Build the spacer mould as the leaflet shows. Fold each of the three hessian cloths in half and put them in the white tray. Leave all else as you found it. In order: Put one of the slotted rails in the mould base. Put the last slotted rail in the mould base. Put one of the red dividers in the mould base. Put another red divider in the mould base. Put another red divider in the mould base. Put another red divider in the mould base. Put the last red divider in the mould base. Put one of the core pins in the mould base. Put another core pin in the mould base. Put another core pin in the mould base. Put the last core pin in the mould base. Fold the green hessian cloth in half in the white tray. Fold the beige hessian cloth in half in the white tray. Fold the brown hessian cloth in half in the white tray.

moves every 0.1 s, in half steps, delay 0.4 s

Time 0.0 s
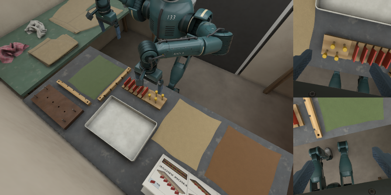C561 R443633431500600500419500559110e416591500 L496645345501600500419500558110e567600366

hold
L509500497498500502500
L521498493495500503500
L543494486491500507500
L560492479489500508500
L573490472484500512500
L579490469484500512500
L583490470482500511500e601514515
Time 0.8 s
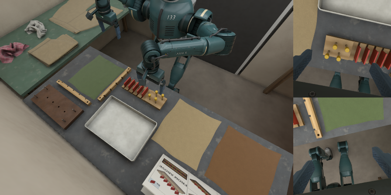C561 R443633431500600500419500559110e416591500 L499645344499600498419500558110e570600366

L583490470482500511500e598516521
L583490470482500513500
L586490468484500514500
L586488468484500512500
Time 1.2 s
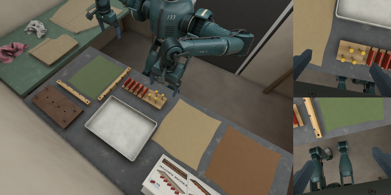C561 R443633431500600500419500559110e416591500 L514643339491599487419500558110e588603366

L583488470482500511500
L583488470482500511500
L585488470482500511500
L587488471482500511500
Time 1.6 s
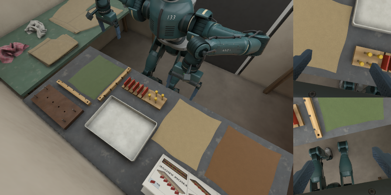C561 R443633431500600500419500559110e416591500 L532641333481595475419500558110e608608371

L585488470482500513500
L583488470482500513500
L585488470482500513500
L579490473484498512500
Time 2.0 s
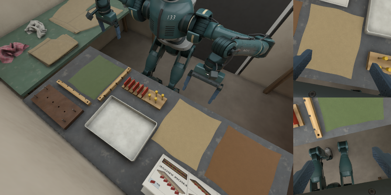C561 R443633431500600500419500559110e416591500 L550638326473589463419500559110e623618378

L570490476486498510500
L553492482489500506500
L539494486491500505500
L522498491
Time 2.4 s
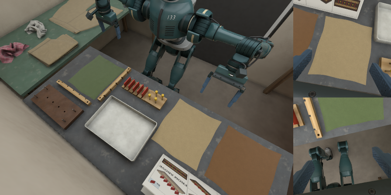C561 R443633431500600500419500559110e416591500 L569636320464579450419500558110e636632389

hold
hold
hold
B502498504
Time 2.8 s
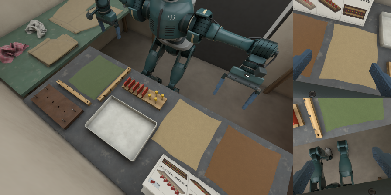C561 R443633431500600500419500559110e416591500 L578634317461574446419500558110e639636393

B508493515
B517486530
L498500500 B527480545
B534475557
B539471566
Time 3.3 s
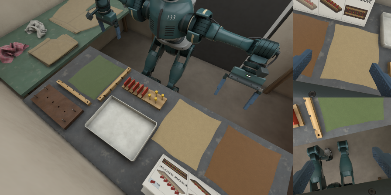C561 R442633430500600500419500558110e416591500 L579634317462574445418500558110e639636394

B542469571
B544468573
B544468573
B541470569
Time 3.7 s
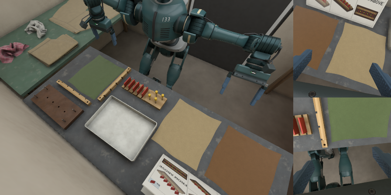C561 R436633413500600500411500546110e402591482 L587634320470575441411500546110e637637403

B535474560
B528479549
B521484537
B513490522
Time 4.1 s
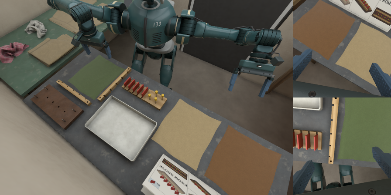C561 R431633386500600500404500527110e384591446 L598634326483575436403500526110e629637418

hold
hold
hold
hold
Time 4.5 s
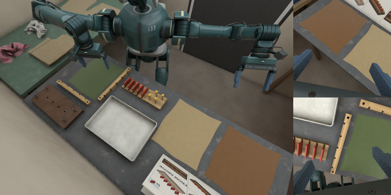C561 R431633368500600500401500513110e375591416 L605634332492575434401500513110e622637428

hold
hold
R501512504500504500496
R505526509500508500488
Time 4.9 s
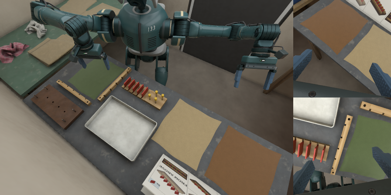C561 R432633368500600500401500513110e375591416 L605634332492574434401500513110e622636428

R508542515500512500500
R510554518500516500491
R511564522500520500500
R511570524500522500490e492510501
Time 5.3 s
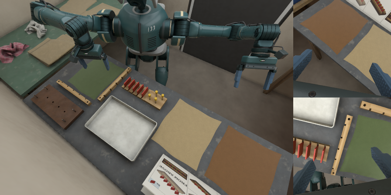C561 R432635369500600499401500515102e375591416 L605634332492575434401500513110e622636428

R513570524500522500500e494510499
R512572526502522498489e495512495
R512572526502522498500e497514491
R513570524500522500489
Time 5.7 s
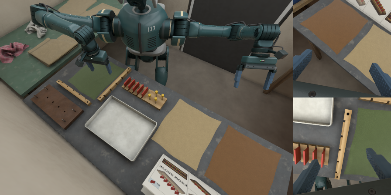C561 R434648373499600499404500529080e373595416 L605634332492575434401500513110e622636428

R513570524500522500500
R513570524500522500493
R511562522500520500500
R509552520500516500497
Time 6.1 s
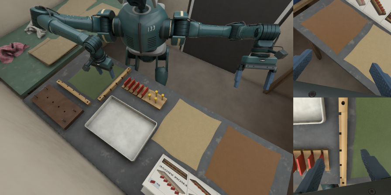C561 R437663378500600500410500544061e372597414 L605634332492575434401500513110e622636428

R508538513500512500500e506504487
R505526509500508498500e505500493
R501512504e502500498
hold
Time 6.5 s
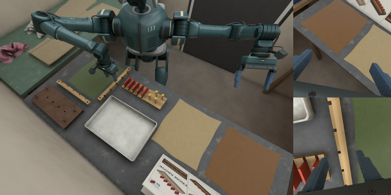C561 R439676383499600500417499556050e373600410 L605634332492575434401500513110e622636428

R500500500
hold
hold
R500506500
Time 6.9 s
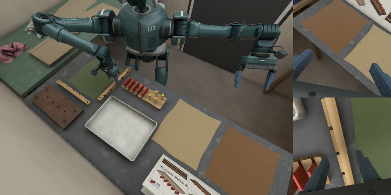C561 R440680384500600500419500559050e374600409 L605634332492575434401500513110e622636429

R500512500
R500520500500502502500
R500528498
R502532500
R500532500
R500530500
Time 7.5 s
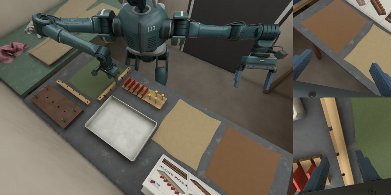C561 R440682384500600500419500559050e374601409 L605634332492575434401500513110e622636429

R500526500
R502520500
R502514500
R500506500
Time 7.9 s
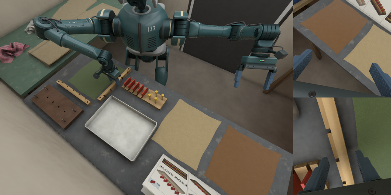C561 R440688384499600500420499560050e375603406 L605634332492575434401500513110e622636428

hold
hold
hold
R500500500500500500460
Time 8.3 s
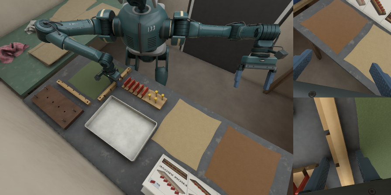C561 R440692384499600500420499560050e375605404 L605634332492575434401500513110e622636428

R500500500500500500460
R500500500500500500460
R500500500500500500460
hold
hold
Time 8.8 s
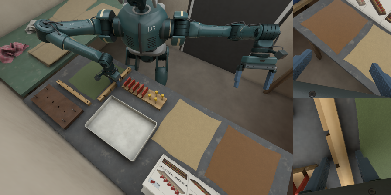C561 R440692384499600500420499560044e375605404 L605634332492575434401500513110e622636428

hold
hold
hold
hold
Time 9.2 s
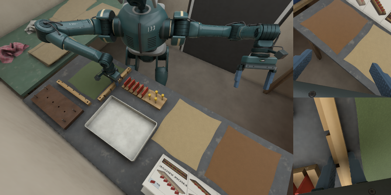C561 R440692384499600500420500560023e375605404 L605634332492575434401500513110e622636429

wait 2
R500488500
R498472498
R494454497500500498500e490480527
R489446494498502498500e485478536
R475446490498512500500
R462456486500522500500
R450464482502528500500
R444472480502530500500
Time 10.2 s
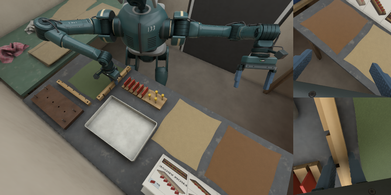C561 R439685383500600500420500560023e373602409 L605634332492575434401500513110e622636428

R440476479500532500500
R438480479500532500500e469530542
R440486479500532502500e475530533
R442494479500532502500
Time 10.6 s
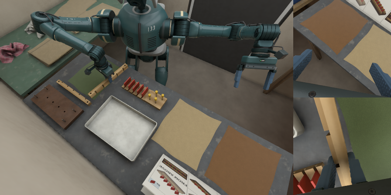C561 R432677381501600500428501570023e368602416 L605634332492575434401500513110e622636429

R443496477500532502500
R443498477500532500500e485530522
R443500477500532500500
R442502479500532500500
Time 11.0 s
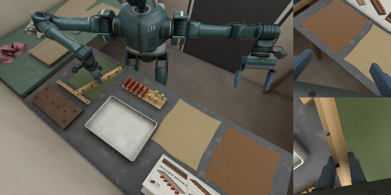C561 R418673376501600500449500586023e361609426 L605634332492575434401500513110e622636429

R442500479500532502500
R444500480500532502500
R442500479500532500500
R442500479500530500500
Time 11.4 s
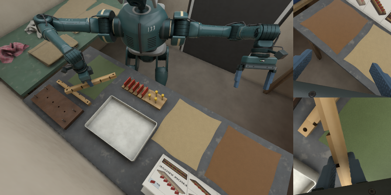C561 R408673372501600500467500595023e359613429 L605634332492575434401500513110e622637428

R444500480500530500500
R443500477500532502500
R443500477500532502500
R442500479500532500500
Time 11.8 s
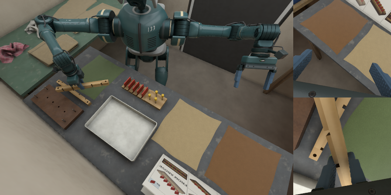C561 R395673368501600500490500600023e357616433 L605634332492575434401500513110e622637428

R444498480500532500500
R442498479500532500500
R443500477500532502500
R442500479500532502500
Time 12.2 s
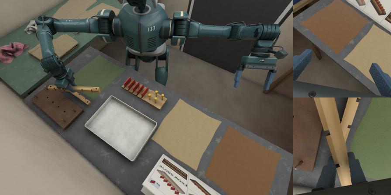C561 R384673363500600500513500599023e357617433 L605634332492575434401500513110e622637428

R444500480500532502500
R446500480500530500500
R452504481500526500500
R464508486500522500500
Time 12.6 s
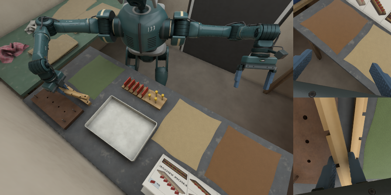C561 R370673358501600500538500592023e357618432 L605634332492575434401500513110e622637428

R479512493
R490514497
R496510499
hold
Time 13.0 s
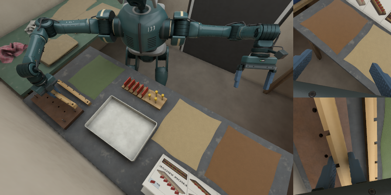C561 R360673355501600500555499584023e358618430 L605634332492575434401500513110e622637428

R500500500
hold
hold
R502502502500502502500
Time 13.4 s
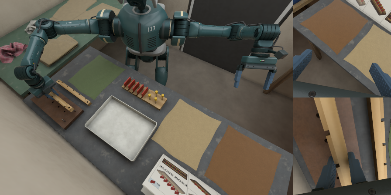C561 R357676354501600500559499581023e358618429 L605634332492575434401500513110e622637428

R503504505
R503504507
R503504505
R503504505
R503504505
R501502504
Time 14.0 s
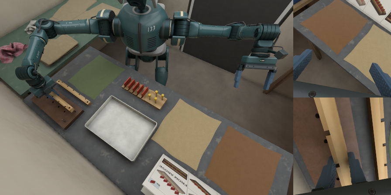C561 R358676354500600500560500580023e358619429 L605634332492575434401500513110e622637428

hold
hold
hold
hold
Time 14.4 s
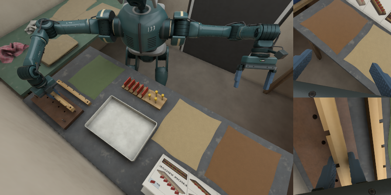C561 R358677355500600500560500580023e357619430 L605634332492575434401500513110e622637428

hold
R500502500
R500506500
R500510500
R500510500
R500508500
R500508500
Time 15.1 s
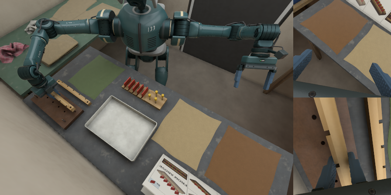C561 R358678355500600500560500580023e357620430 L605634332492575434401500513110e622637428

R500510500
R500510500
R500508500
R500508500
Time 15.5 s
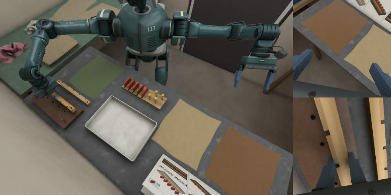C561 R358680355500600500560500580023e357620430 L605634332492575434401500513110e622637428

R500508500
R500508500
R500508500
R500510500
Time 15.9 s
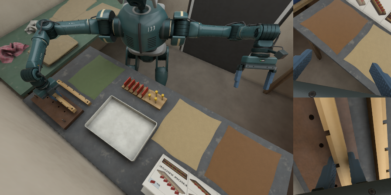C561 R358682355500600500560500580023e357620430 L605634332492575434401500513110e622637428

R500510500
R500508500
R500508500
R500508500
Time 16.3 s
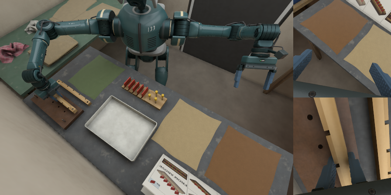C561 R358684355500600500560500580023e357621430 L605634332492575434401500513110e622637428

R500508500
R500510502
hold
R500500500500500500500
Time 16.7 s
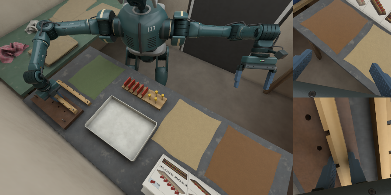C561 R358686355500600500560500580023e357622430 L605634332492575434401500513110e622637428

hold
hold
hold
hold
hold
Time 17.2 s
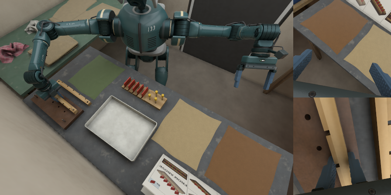C561 R358686355500600500560500580023e357622430 L605634332492575434401500513110e622637428

R500500500500500500525
R500502502
hold
hold
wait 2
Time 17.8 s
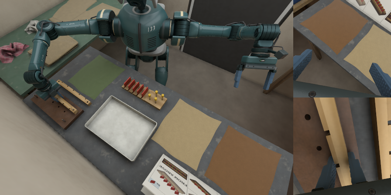C561 R358686355500600500560500580032e357622430 L605634332492575434401500513110e622637428

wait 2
R500490500
R502478500
R504466501
R506462503
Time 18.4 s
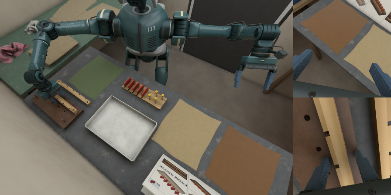C561 R358686356500600500560500580048e357622430 L605634332492575434401500513110e622637428

R514466514
R523476524
R533488535
R539496540
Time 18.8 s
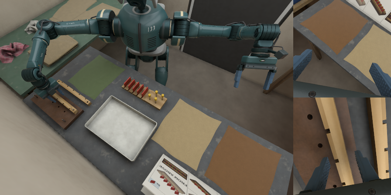C561 R359681356500600500560500580048e357621431 L605634332492575434401500513110e622637428

R540500542
R539502540
R535512536
R528522528
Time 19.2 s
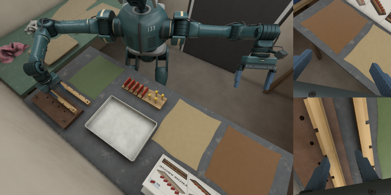C561 R364677361500600499560501580048e356621435 L605634332492575434401500513110e622637428

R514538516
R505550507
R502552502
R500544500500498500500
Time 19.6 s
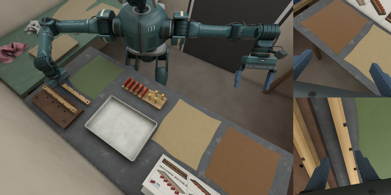C561 R372679370500600499560501580048e354625443 L605634332492575434401500513110e622637428

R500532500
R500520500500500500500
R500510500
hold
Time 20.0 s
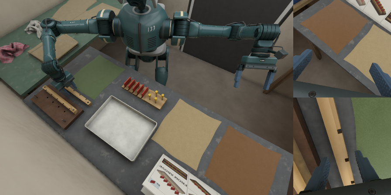C561 R373688371500600500560500580048e354627443 L605634332492575434401500513110e622637428

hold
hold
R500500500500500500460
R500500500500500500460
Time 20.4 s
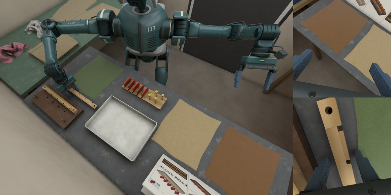C561 R373692370500600500559500580048e354628443 L605634332492575434401500513110e622637428

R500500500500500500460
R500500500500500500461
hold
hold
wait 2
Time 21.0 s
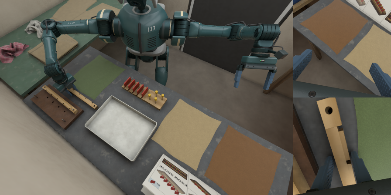C561 R373692370500600500559500580030e354628443 L605634332492575434401500513110e622637428

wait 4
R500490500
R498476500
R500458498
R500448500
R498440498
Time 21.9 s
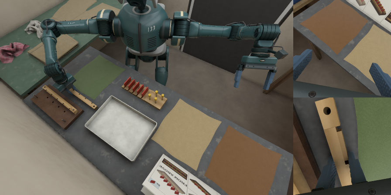C561 R373691371500600500559500581023e354628443 L605634332492575434401500513110e622637428

R493442493
R483456479
R472474468
R464490456
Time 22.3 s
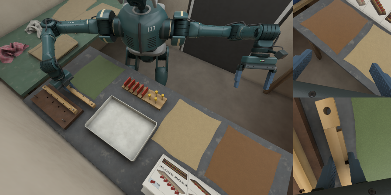C561 R373681370500600500559500580023e354627443 L605634332492575434401500513110e622637428

R459498451
R457500449
R455500447
R455500447e515482452
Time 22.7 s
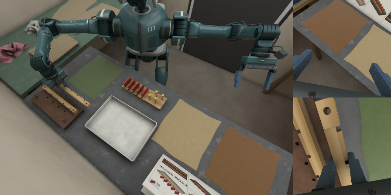C561 R368675364500600500559500580023e355623438 L605634332492575434401500513110e622637428

R455500449
R455498449
R457502449
R462504454
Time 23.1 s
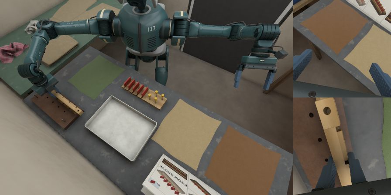C561 R360675355500600500559500580023e357621431 L605634332492575434401500513110e622637428

R471504463
R481506479
R490508488
hold
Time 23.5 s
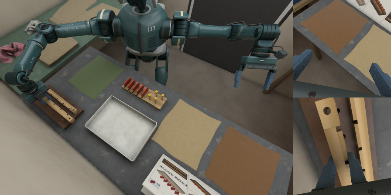C561 R350675343500600500559500580023e362619417 L605634332492575434401500513110e622637428

R500502500
hold
R500500500
R500500500
